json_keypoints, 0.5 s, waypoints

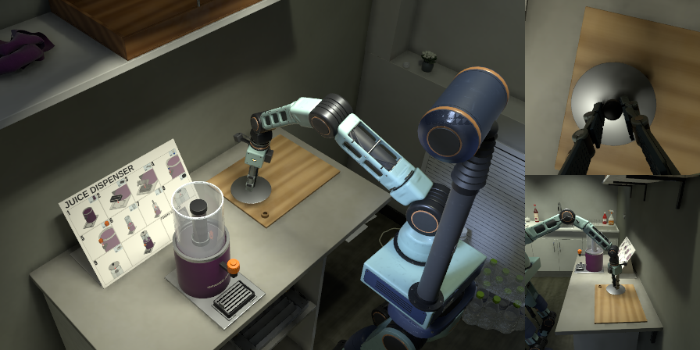R 667 53 855, 12 7 -99, 50 -86 0, 28. Base. Camera -401 1051 2245, 52 -52 -68, -69 -72 2
{"arm": {"points": [652.1, 44.1, 973.4, 654.4, 73.7, 854.7, 678.7, 32.2, 854.6]}, "base": [0.0, 0.0, 0.000]}

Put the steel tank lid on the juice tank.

{"arm": {"points": [651.9, 44.6, 1014.3, 661.1, 62.4, 895.5, 671.8, 44.3, 895.5]}, "base": [-0.1, -0.1, 0.000]}
